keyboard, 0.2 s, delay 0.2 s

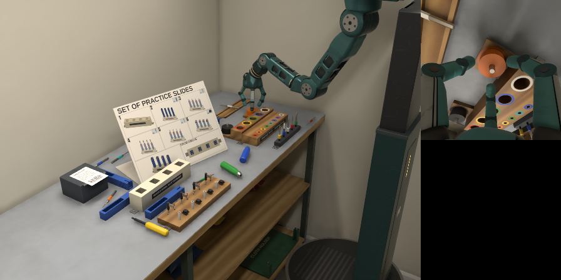R 182 862 2014, -1 100 1, 83 1 -57, 58, tips 0 -37 152, 32 19 153, -32 18 152. Base. Camera 922, -1 46 89, 100 2 0

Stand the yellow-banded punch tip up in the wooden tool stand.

> a20 r31 w14 i7 q13 l2
